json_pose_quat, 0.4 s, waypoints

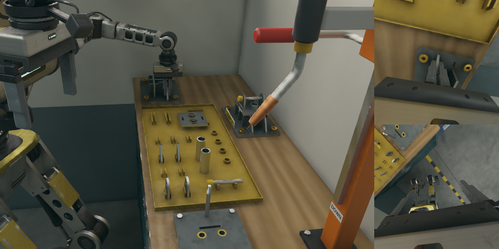R 350 -257 396, 0 0 -100, 0 -100 0, 110. L 270 573 40, 0 0 -100, -91 -41 0, 5. Base. Camera 682 -681 653, -22 84 -50, 96 27 4
{"right": {"position": [0.350, -0.257, 0.396], "rotation": [0.000, -1.000, 0.000, 0.000], "gripper": 0.110}, "left": {"position": [0.270, 0.573, 0.040], "rotation": [0.001, 0.839, -0.544, -0.001], "gripper": 0.005}, "base": [0.000, 0.000, 0.000]}

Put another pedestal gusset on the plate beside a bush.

{"right": {"position": [0.349, -0.257, 0.396]}, "left": {"rotation": [0.001, 0.839, -0.544, 0.002], "gripper": 0.030}}
